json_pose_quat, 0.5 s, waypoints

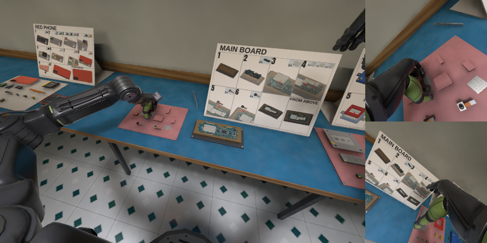R 533 -253 326, 0 0 -100, 100 0 0, 96, tips 15 -12 123, 21 106 124, 4 106 125, -13 107 122, -28 104 102. L 546 295 3, 1 0 -100, -100 1 -1, 18, tips 17 -24 106, 17 -70 107, 6 -44 74, -10 -40 66, -21 -39 59. Base. Head 16 44. Camera 101 23 443, 69 20 -70, 27 -96 0
{"right": {"position": [0.533, -0.253, 0.326], "rotation": [0.001, -0.707, -0.707, 0.001], "gripper": 0.096, "thumb": [0.015, -0.012, 0.123], "index": [0.021, 0.106, 0.124], "middle": [0.004, 0.106, 0.125], "ring": [-0.013, 0.107, 0.122], "little": [-0.028, 0.104, 0.102]}, "left": {"position": [0.546, 0.295, 0.003], "rotation": [0.001, -0.704, 0.710, -0.003], "gripper": 0.018, "thumb": [0.017, -0.024, 0.106], "index": [0.017, -0.070, 0.107], "middle": [0.006, -0.044, 0.074], "ring": [-0.010, -0.040, 0.066], "little": [-0.021, -0.039, 0.059]}, "base": [0.000, 0.000, 0.000], "head": [0.278, 0.769]}

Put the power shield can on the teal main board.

{"right": {"position": [0.533, -0.254, 0.326], "rotation": [0.000, -0.707, -0.707, 0.000]}, "left": {"position": [0.545, 0.295, -0.002], "rotation": [0.002, -0.703, 0.711, -0.004], "gripper": 0.011, "thumb": [0.017, -0.029, 0.106], "index": [0.017, -0.065, 0.107], "middle": [0.005, -0.044, 0.074], "ring": [-0.009, -0.040, 0.066], "little": [-0.022, -0.040, 0.060]}, "head": [0.273, 0.763]}
